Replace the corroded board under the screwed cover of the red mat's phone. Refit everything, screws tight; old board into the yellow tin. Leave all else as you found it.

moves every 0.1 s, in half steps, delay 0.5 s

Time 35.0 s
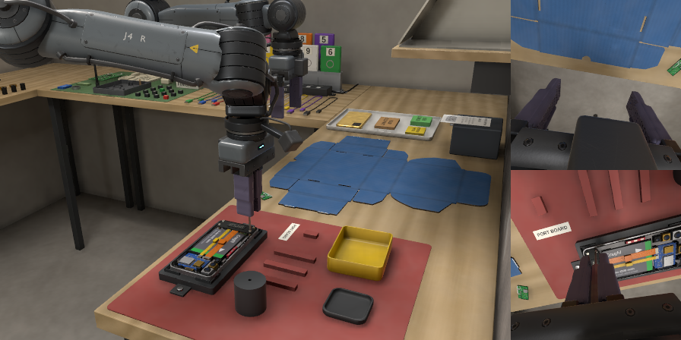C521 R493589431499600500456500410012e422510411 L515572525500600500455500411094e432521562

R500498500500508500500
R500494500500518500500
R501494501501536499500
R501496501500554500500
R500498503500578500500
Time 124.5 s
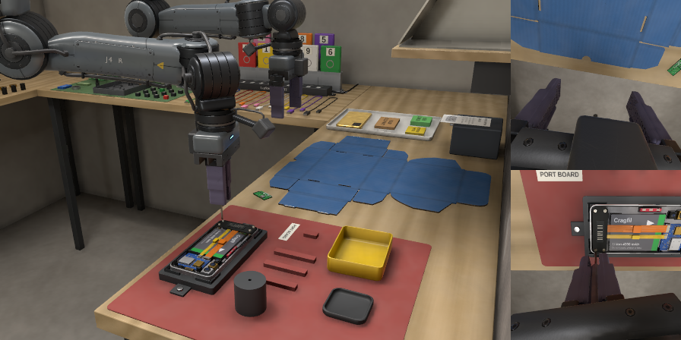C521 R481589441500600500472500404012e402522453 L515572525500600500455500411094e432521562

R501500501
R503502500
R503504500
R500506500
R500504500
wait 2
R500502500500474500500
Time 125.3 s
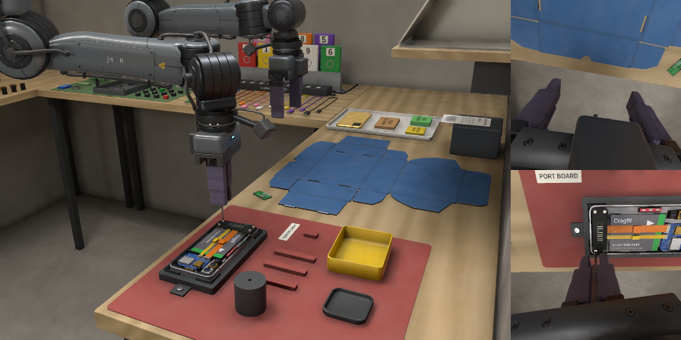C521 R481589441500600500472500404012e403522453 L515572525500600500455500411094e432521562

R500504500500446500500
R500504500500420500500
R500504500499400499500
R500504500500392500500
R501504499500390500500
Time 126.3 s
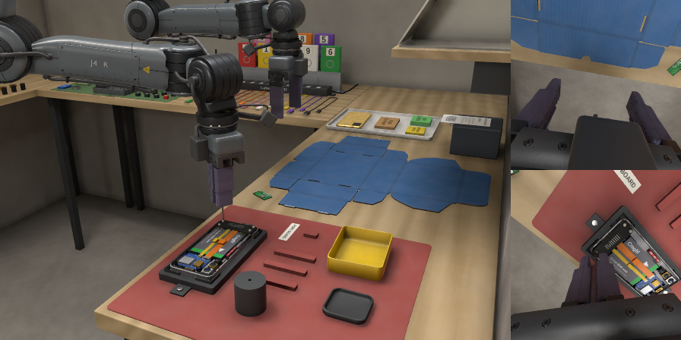C521 R481589441500600500556500417012e397522449 L515572525500600500455500411094e432521562

R500504500500390500500
R501504501500390500500
R501504501500390500500
R501504501500390500500
R501504501500388500500
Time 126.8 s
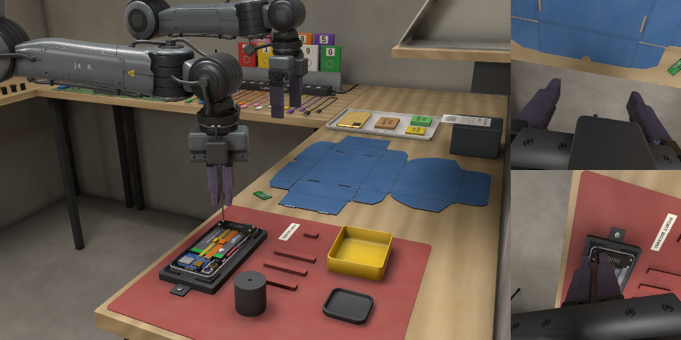C521 R481589441500600500600500508012e393523446 L515572525500600500455500411094e432521562

R501504501500388500500
R501504501499390499500
R500504500499390499500e516498482
R500504500500390500500
R500504500500390500500
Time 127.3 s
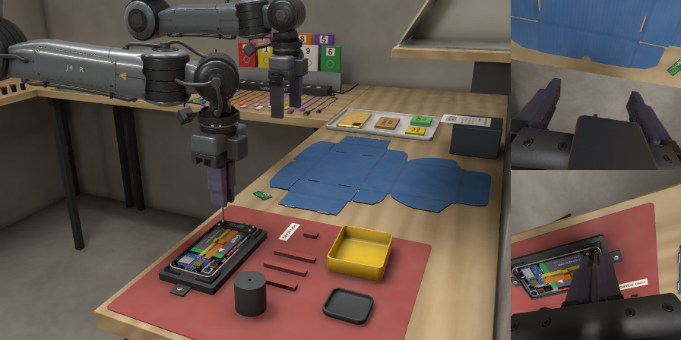C521 R482589441500600500543500590012e392523444 L515572525500600500455500411094e432521562

R499504501500390500500
R499504501500390500500
R500504500500390500500
R500504500501388499500
R500504500501388499500e518492465
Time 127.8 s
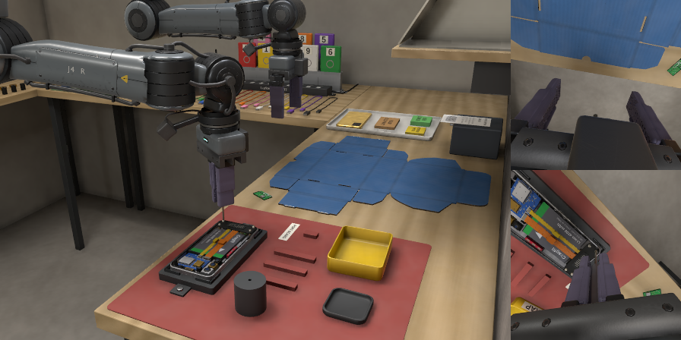C521 R482589441500600500443500582012e395523441 L515572525500600500455500411094e432521562

R500504500500390500500e506496477
R499504501499390499500e499498487
R499504499501390499500e497500489
R499504499501394499500e497500492
R500504500500410500500e497500494
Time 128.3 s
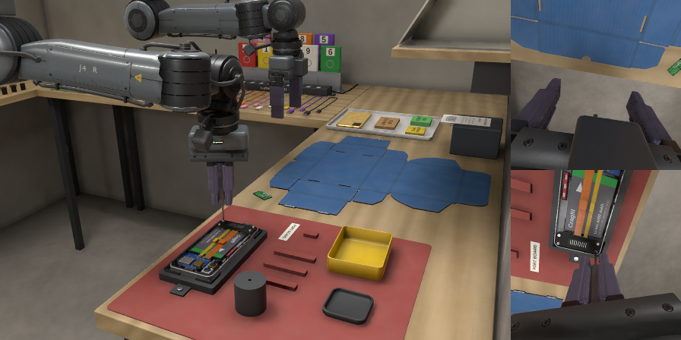C521 R481589441500600500400500491012e402522435 L515572525500600500455500411094e432521562

R500504500499432499500e499498490
R500504500500462500500
hold
hold
hold
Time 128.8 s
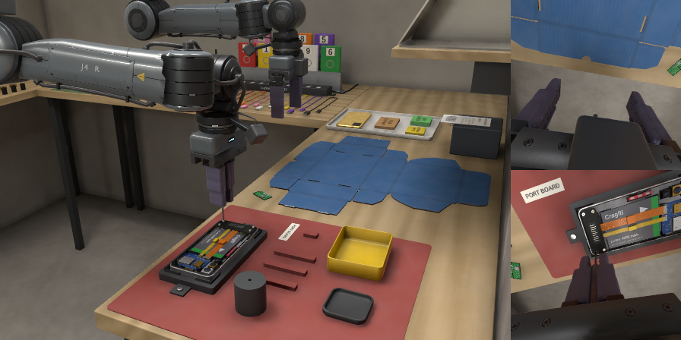C521 R481589441500600501447500415012e403521433 L515572525500600500455500411094e432521562

R500500500500506497500
R500496500499516499500e484502516
R500494500500534500500
R501496501500554500500
R500498500499578499500
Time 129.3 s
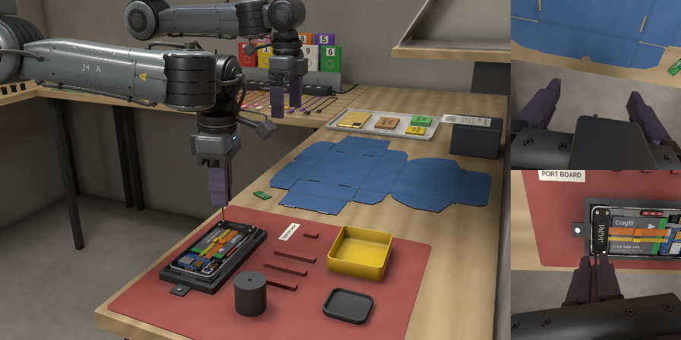C521 R481589441499600500476500403012e404521433 L515572525500600500455500411094e432521562

R500498500500598500500
R500500503500606500500
R501500501499608499500
R501500499499606499500
R500500497500606500500
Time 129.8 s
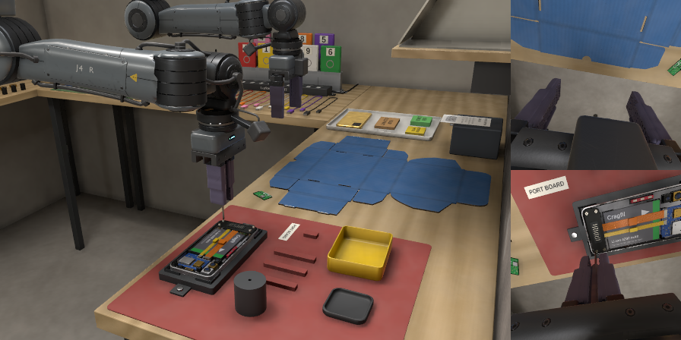C521 R481588441500600500445500416012e401522437 L515572525500600500455500411094e432521562

R500500500500608500500
R501500501500606500500
R501500499500606500500
R501500499499608499500
R500500500497608500500
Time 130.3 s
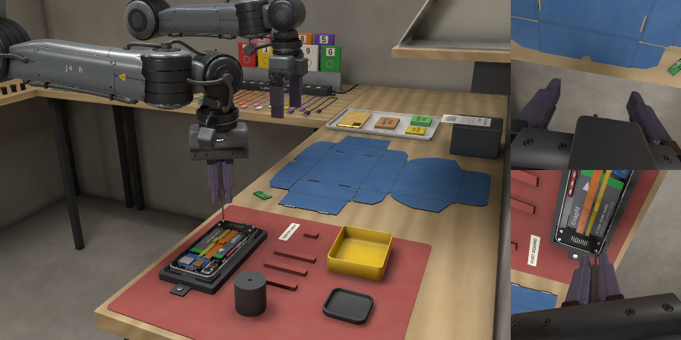C521 R481588441500600500400500503012e395522442 L515572525500600500455500411094e432521562

R499500499500606500500
R500500497500606500500
R500500500500608500500
R501500499500608500500
R499500499500606500500
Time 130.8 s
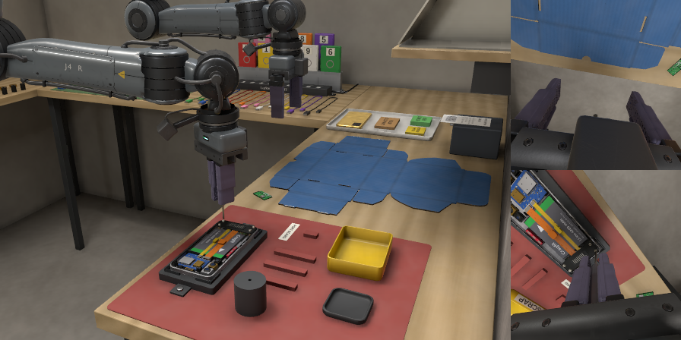C521 R482588441500600500452500588012e392522444 L515572525500600500455500411094e432521562

R499500499500606500500
R500500500500606500500
R500500500499606501500
R497500500499608501500
R499500499500608500500
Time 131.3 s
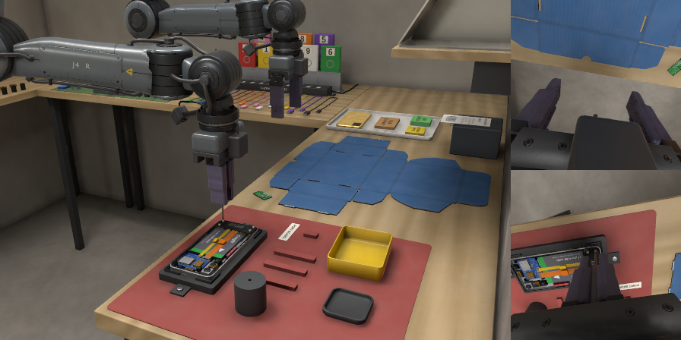C521 R481588441500600500552500586012e392522446 L515572525500600500455500411094e432521562

R499500501500606500500
R499500501497606500500
R500500500499606501500
R499500501500608500500e517498514
R499500501500608500500e501500501
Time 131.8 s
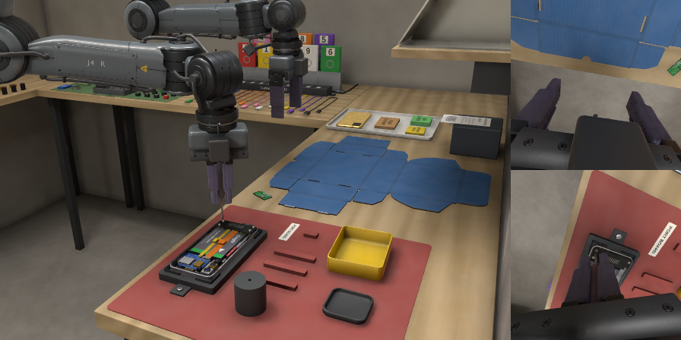C521 R481588440500600500600500499012e396522448 L515572525500600500455500411094e432521562

R497500500500606500500e499500499
R500498500500604500500e500500500
R501500501500588500500e497500497
R500500500500564500500e496500496
R500500500500534500500
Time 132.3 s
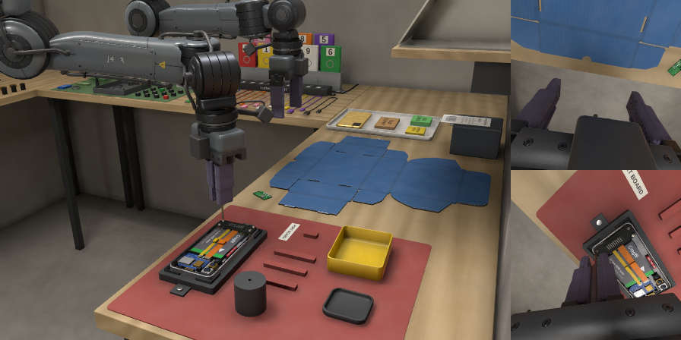C521 R481588441500600500550500413012e403522453 L515572525500600500455500411094e432521562

R500500500
R500500500500502500500
hold
hold
hold
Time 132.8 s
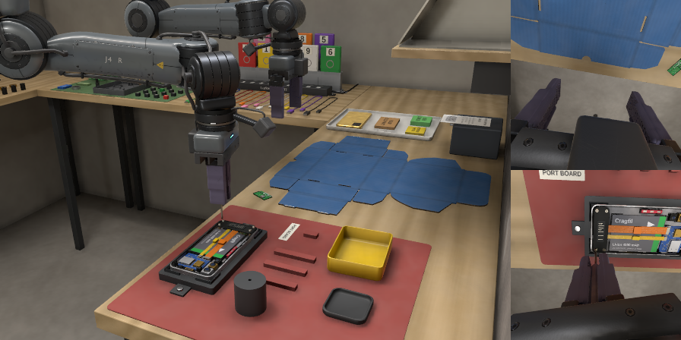C521 R481588441500600500476500403012e402522452 L515572525500600500455500411094e432521562

hold
R503500500
R504502499
R503504500
R500506500
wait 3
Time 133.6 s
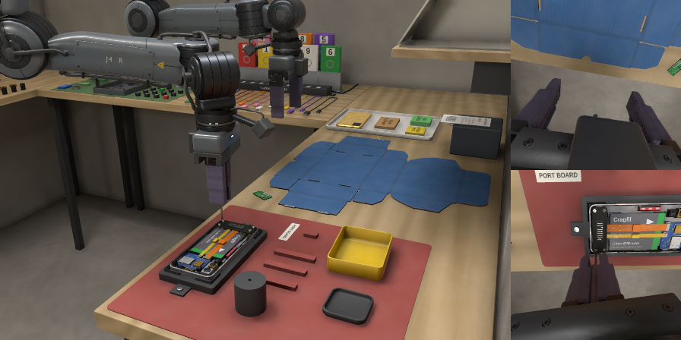C521 R481588441500600500471500404012e402522453 L515572525500600500455500411094e432521562

R497502500
hold
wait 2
R499504499
hold
hold
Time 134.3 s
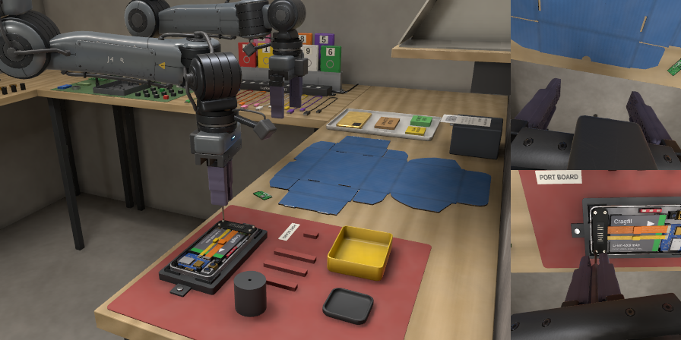C521 R481589441500600500471500404012e403521454 L515572525500600500455500411094e432521562

hold
R497502500
hold
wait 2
R501498499
hold
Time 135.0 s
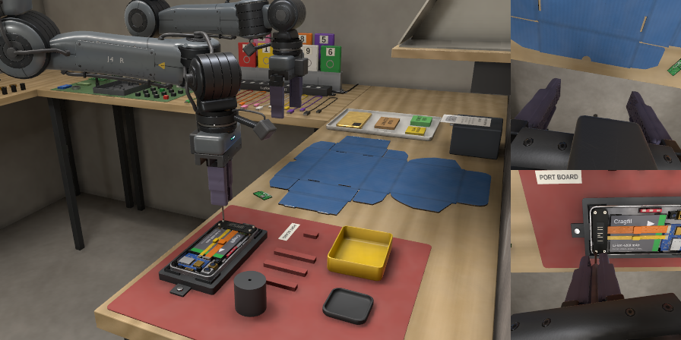C521 R481589441500600501471501404012e403521454 L515572525500600500455500411094e432521562

R501500501
hold
R499500501
hold
R500502500
R500504500
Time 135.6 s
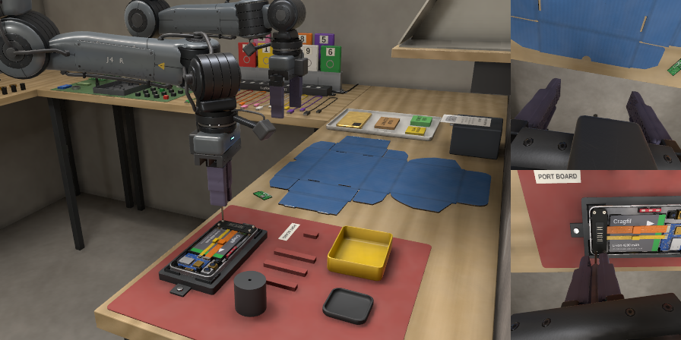C521 R481589441500600500471500404012e403522453 L515572525500600500455500411094e432521562

R500502500
hold
hold
R500502500500474500500
R501504499500446500500
